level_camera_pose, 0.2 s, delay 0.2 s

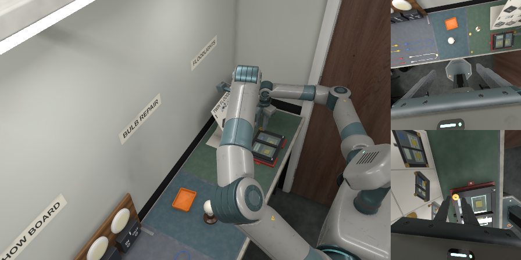R 296 1256 1269, -1 100 0, 66 0 -75, 34. L 112 781 717, 0 100 0, 49 0 87, 128. Base. Camera 1329, -4 71 71, 100 6 0
R574814567499600500566500425034 L528695429500600500549500587128 B500500500

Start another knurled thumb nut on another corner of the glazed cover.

R560808548500600500599500486040
